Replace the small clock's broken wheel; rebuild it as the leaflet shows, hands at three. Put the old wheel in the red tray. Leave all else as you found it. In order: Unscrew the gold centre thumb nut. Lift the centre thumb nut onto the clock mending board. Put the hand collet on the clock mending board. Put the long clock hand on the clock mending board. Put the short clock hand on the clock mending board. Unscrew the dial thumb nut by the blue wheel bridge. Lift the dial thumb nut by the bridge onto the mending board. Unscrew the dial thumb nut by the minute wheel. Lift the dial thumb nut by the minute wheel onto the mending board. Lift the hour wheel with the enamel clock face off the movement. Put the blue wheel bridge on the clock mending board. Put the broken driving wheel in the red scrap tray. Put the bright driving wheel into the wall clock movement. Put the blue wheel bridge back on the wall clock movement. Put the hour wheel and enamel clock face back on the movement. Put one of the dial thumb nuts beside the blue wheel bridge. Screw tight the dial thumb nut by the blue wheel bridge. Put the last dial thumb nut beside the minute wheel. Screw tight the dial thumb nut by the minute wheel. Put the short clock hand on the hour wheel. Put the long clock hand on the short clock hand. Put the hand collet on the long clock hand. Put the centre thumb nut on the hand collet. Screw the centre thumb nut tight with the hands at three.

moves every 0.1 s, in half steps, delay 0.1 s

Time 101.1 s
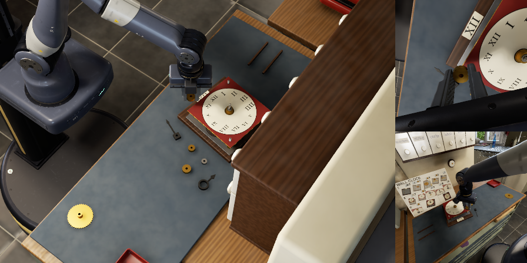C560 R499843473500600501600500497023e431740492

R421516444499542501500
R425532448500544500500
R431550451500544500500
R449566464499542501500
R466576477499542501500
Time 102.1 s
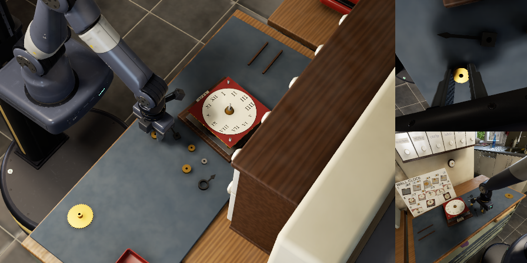C560 R477865457500600501578501437023e430741482

hold
hold
hold
hold
R500472500500506500497
R504442501500514500500
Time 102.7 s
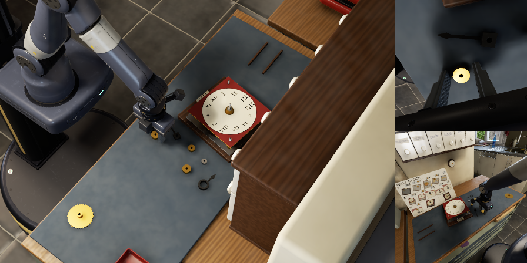C560 R477865457500600501578501437038e430742482

R517418505499520499500
R533408508500524500500
R554414514500526500500
R574428519500526500500
R590450523501526501500
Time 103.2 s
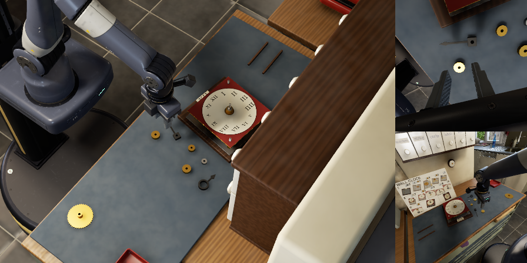C560 R484845459500600500564500423035e422738489

R602468525503528500500
R606484526501528499500
R607492528500526500500
R606498526500526500500
R599504525501526499500
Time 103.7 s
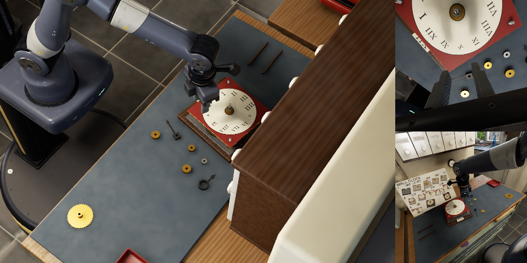C560 R512836466499600500543501410035e438744488

R574520519500522497500
R544534511500516497500
R516538504501508499500
R501534501
R497522500
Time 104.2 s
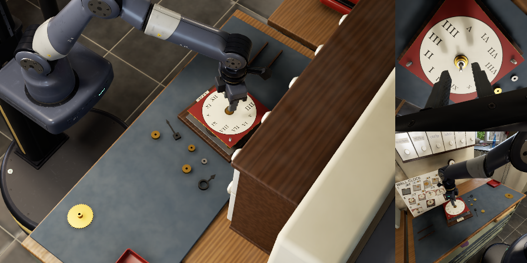C560 R529842470500600501527501404035e453754488

hold
hold
hold
hold
R499510499
R499522499
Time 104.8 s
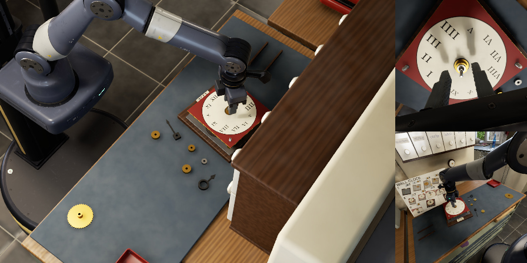C560 R529846470500600501527501404035e453754488

R496524499
R497520500
R497512500
hold
hold
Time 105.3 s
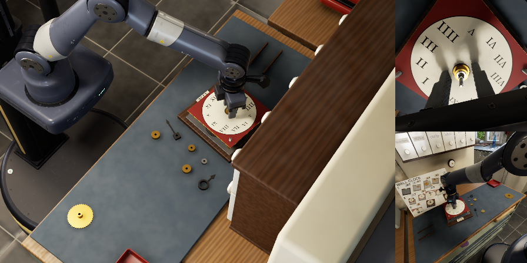C560 R529851470500600501527501404035e455756487

R499498499499500499475
hold
R497498500500500500500
hold
hold
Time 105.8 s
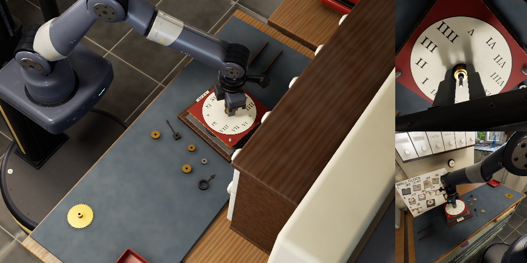C560 R529851470500600500527500404020e455756487

hold
R497496500
R497482500
R497468500
R497464500
R499464499
R499456499
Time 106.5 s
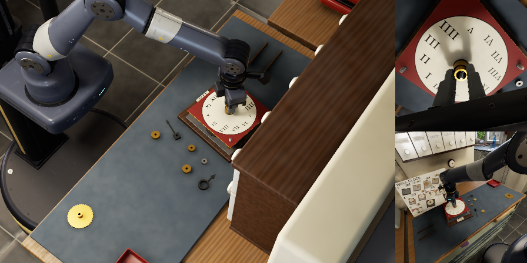C560 R529847470500600500527500404019e453754488

R497446500
R497440500
R497436500
R497436500
R496442499
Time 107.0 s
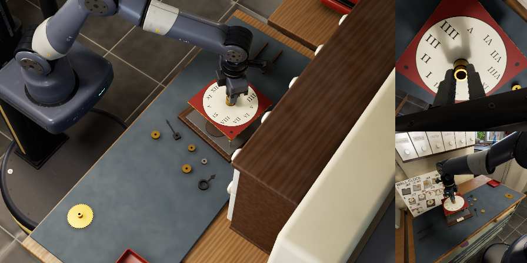C560 R529833470500600500527501404019e450751489

R496466499
hold
R499496499
hold
R497496500
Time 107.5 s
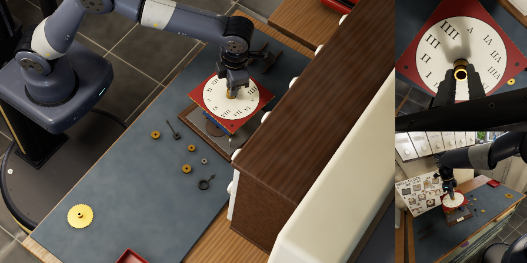C560 R529826470500600500527500404019e448750489

R497494503
R505486515
R514480532
R525484555
R533490571
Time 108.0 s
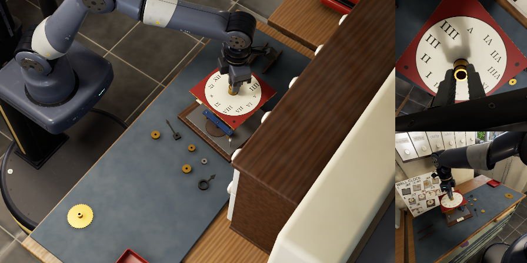C560 R530824473500600500527500404019e449751490

R538494580
R539496582
R541498586
R539500585
R538506583
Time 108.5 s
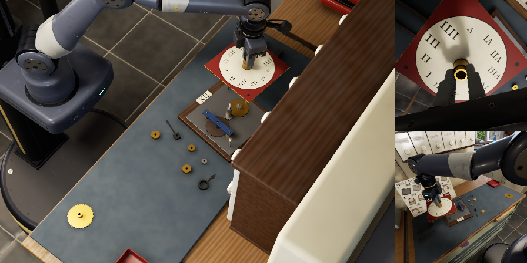C560 R542823495500600500527500404019e458757498

R538514580
R536528576
R534540572
R528556561
R520566546
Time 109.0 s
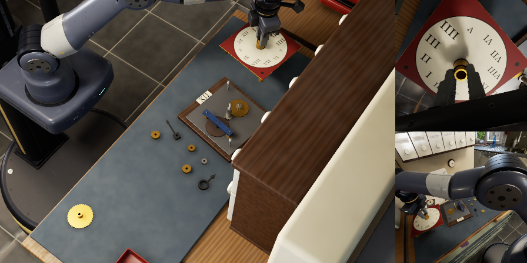C560 R552830517500600500527500404019e468769508

R513570528
R505566515
R500554506
R497538503
R497526500
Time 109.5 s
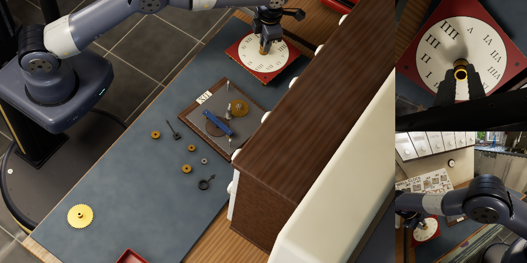C560 R556849525500600500527500404019e474777512

R496522499
R497518497
R499512499
R497506500
R496504499500500500515
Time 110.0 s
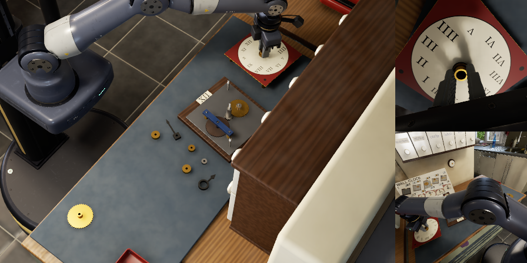C560 R556855525500600500527500404019e475779512

hold
hold
R497498500
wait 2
R496474499500508500496
R494446495500518500500
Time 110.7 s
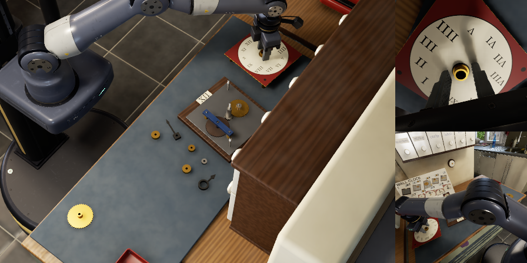C560 R556856525500600500527500404034e475779512

R485428475501526499500
R472428453500534500500
R457444431500536500500
R451468420500536500500
R448484412500536500500
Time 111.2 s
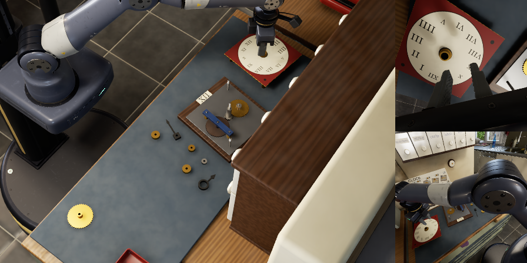C560 R552841518500600500504500400030e468768507

R446494410500536500500
R445498409501536501500
R445498409501536501500
R445498409499536501500
R446496410497536500500
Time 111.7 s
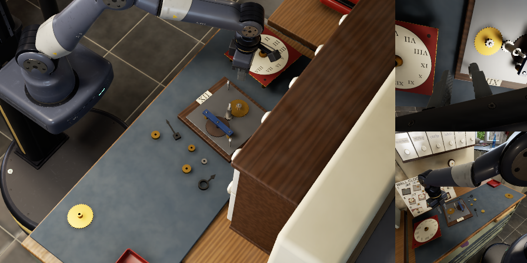C560 R537839491500600501467501406030e456756496

R446498410500536500500
R448500412500536500500
R451508417499536501500
R459516433500534500500
R474530460500522500500
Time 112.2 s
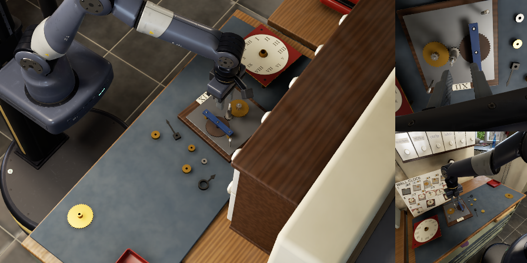C560 R524840467500600501437501422030e448750487

R491540486
R500540500
R499536501
R497518500
hold
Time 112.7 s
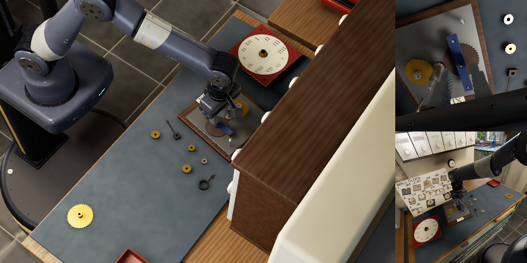C560 R521849462500600501430500429030e449752484

R497498500
hold
R497502500
R497510500
R497520500
R499522499
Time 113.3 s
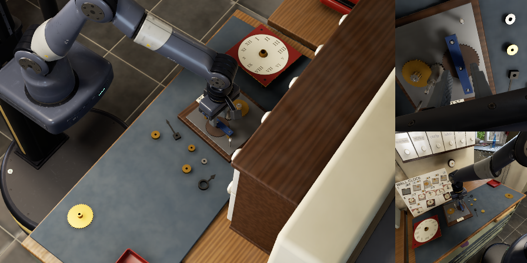C560 R521851462500600500430500429030e450752484

R500518500
R499510499
R497502500
hold
R497498500500500500480
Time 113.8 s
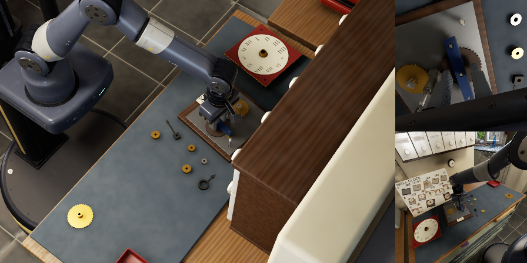C560 R521856462500600501430500429030e452754484

hold
hold
hold
R497496500
R497478500500500500494
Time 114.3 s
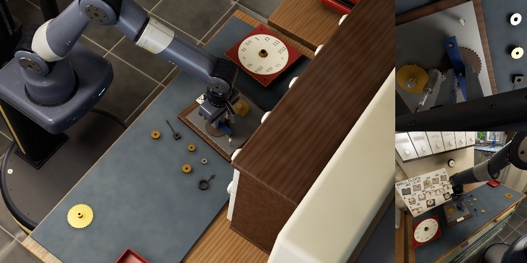C560 R521855462500600501430500429016e452754484

R499460499
R499468499
R497488500
hold
hold
R481488491
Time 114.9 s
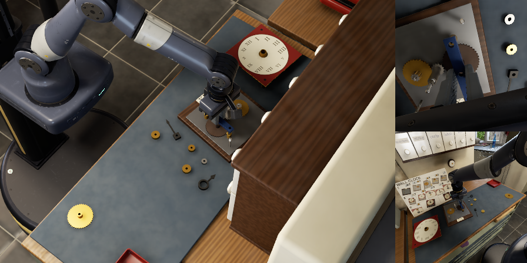C560 R521850462500600501430500429016e450752484

R462480479
R439484466
R422494458
R414496454
R411498452
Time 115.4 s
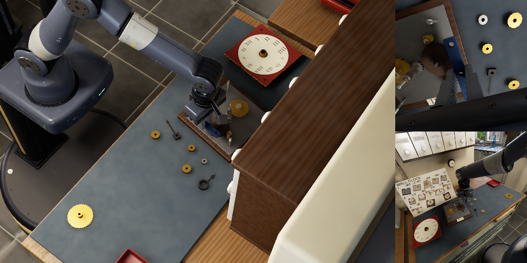C560 R509848456500600501430501429016e441747483

R414500452
R416504453
R417516454
R422530458
R438552467
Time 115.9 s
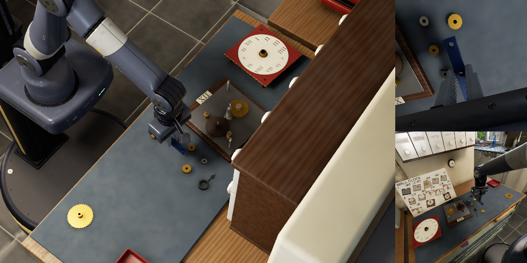C560 R489849444500600501430501429016e429742480

R458566478
R478558488
R491542495
R499522499
R499512501500500500515
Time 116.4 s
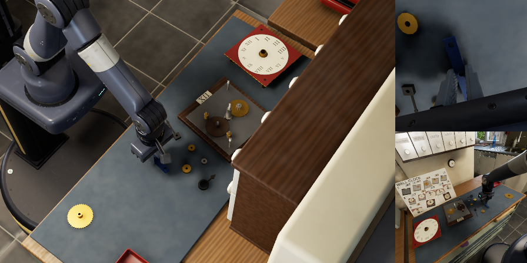C560 R477864437500600501430501429016e431745473

hold
hold
hold
hold
hold
R500478500
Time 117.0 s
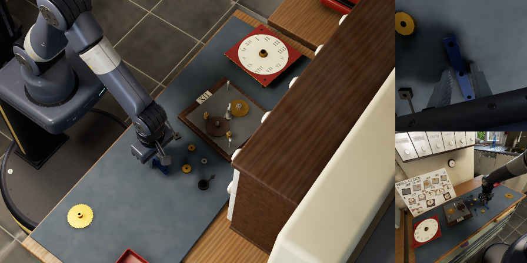C560 R477865437500600501430500429031e432745473

R503454503
R520438513499500499497
R541436524
R562452535
R576474542
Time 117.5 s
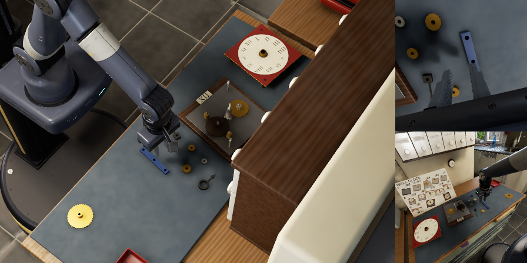C560 R481854440500600500430500429028e428742478

R580490546
R581498547
R583500549
R583500549
R578500545
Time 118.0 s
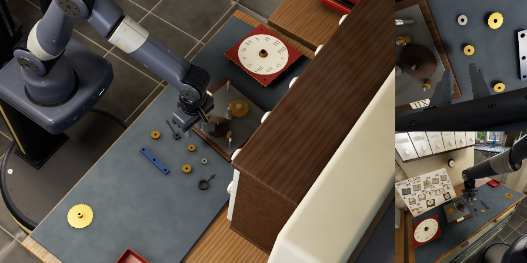C560 R506850454500600500430500429028e439746482

R574502540
R554510530501500499500
R531514520
R512510508
hold
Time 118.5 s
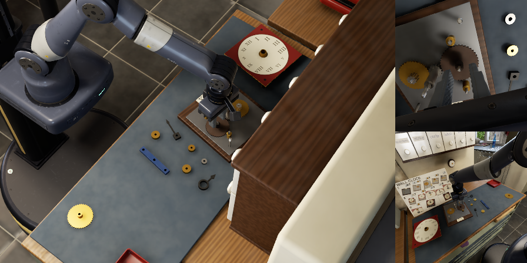C560 R521853462500600500430500429028e450752484

hold
hold
hold
R497510500
R499520501
R499526501
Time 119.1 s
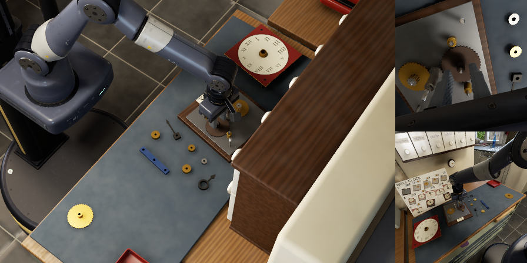C560 R521855462500600500430500429028e451753484

R499526499
R499516499
R497504500
hold
R497498500500500500482
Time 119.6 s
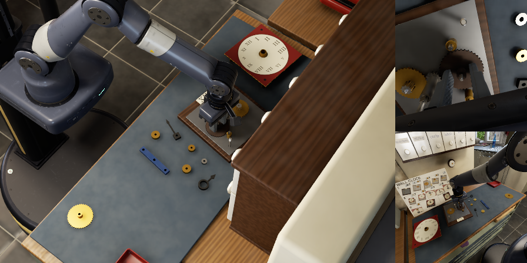C560 R521859462500600500430500429028e453755483

hold
hold
hold
R497496500
R497482500500500500495
R499468499
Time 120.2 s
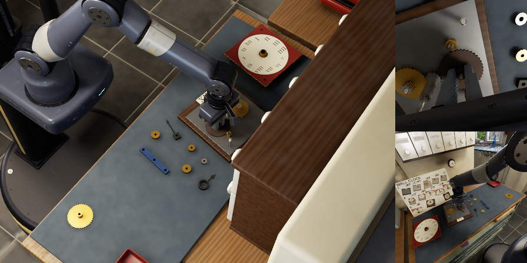C560 R521859462500600500430500429014e453755483

R499460499
R497462500
R497476500
R497490500
hold
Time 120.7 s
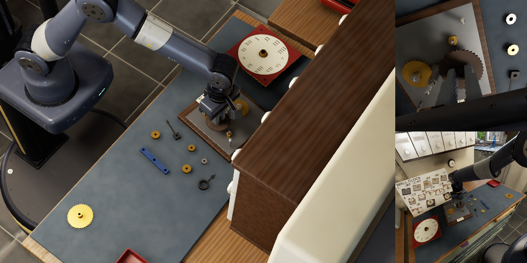C560 R521851462500600500430500429014e450752484

hold
R499478499
R497456497
R491448486500502500500
R482452470500506500500
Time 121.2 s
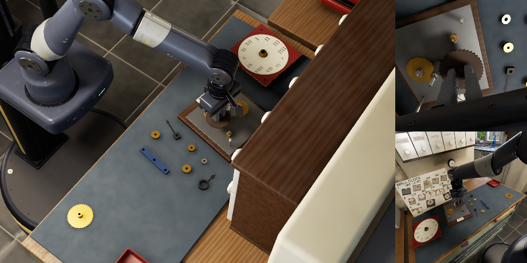C560 R521845462500600500430500429014e448751485

R466472436500508500500
R452488405500508500500
R444496389500508500500
R441498389500508500500
R440498388500508500500
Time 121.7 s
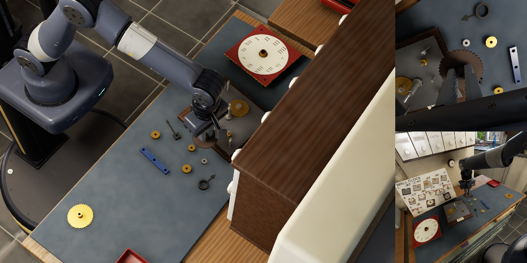C560 R510840440500600501425501434014e442749478

R441498387500510500500
R441498387497510500500
R441500387497508500500
R443500388499508501500
R441498387500508500500
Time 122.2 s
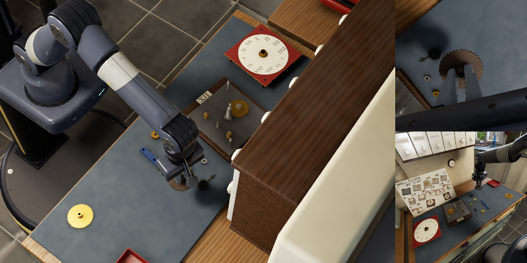C560 R495840409500600501420501441014e437751464

R441498387500510500500
R441498387499510501500
R442498388499508501500
R443500388499508499500
R441504389499510499500
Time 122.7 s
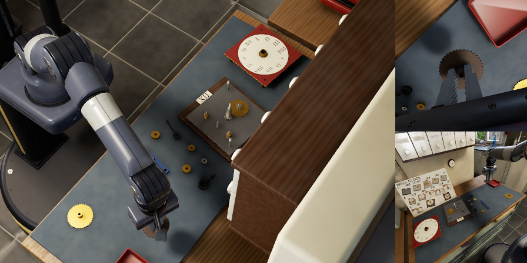C560 R479840377500600501415501448014e434761447

R443510394499510501500
R452532407499508501500
R461556424499508499500
R477558457499508499500
R489546485497508500500
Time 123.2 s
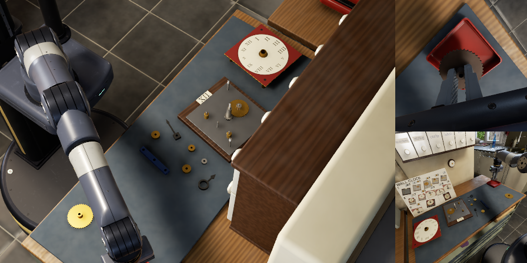C560 R467849352500600501411501455014e431781429

R500522500
R500506503500502500500
hold
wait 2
R500496503
R502496504
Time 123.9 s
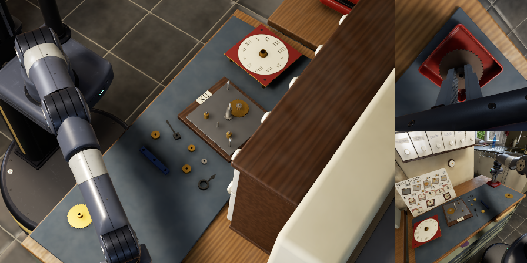C560 R466854351500600501409500458014e431784427

hold
hold
hold
R496504513
R494512522
R495522517
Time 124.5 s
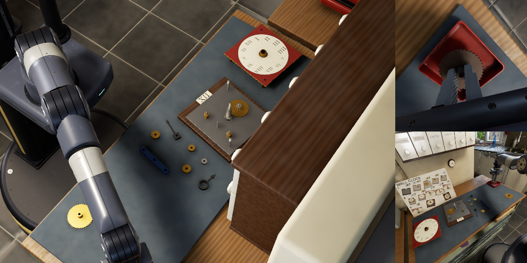C560 R466854352500600501409500458014e431783427

R499532507
R500532503
R499526501500500500515
R499512501
hold
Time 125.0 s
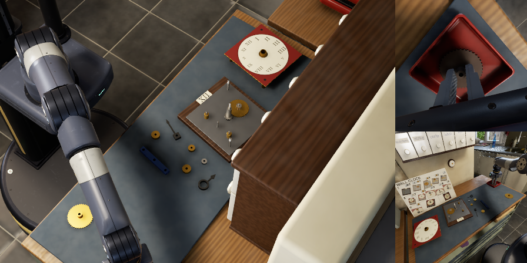C560 R466862354500600501409500458017e431782428

hold
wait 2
R499480501
R496460504
R481456521500494500500
R462466539500488500500
